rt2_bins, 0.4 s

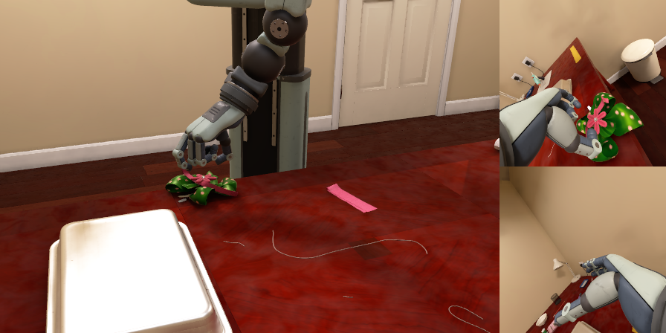R 489 -81 429, 51 86 -6, 86 -51 8, 81, tips 13 -10 103, 18 89 104, 3 90 105, -11 90 102. L 435 117 47, 0 -7 -100, -86 50 -4, 29, tips 13 -11 91, 13 -68 92, 6 -36 62, -8 -34 55. Camera 1124 526 395, -83 -39 -40, -43 90 0

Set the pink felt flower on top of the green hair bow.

0 128 128 128 128 128 128 0 128 128 128 128 128 128 128 128 128 128 128 128 120 155 167 122 108 128 155 128 128 128 128 128 128 128 128 128 128 128 128
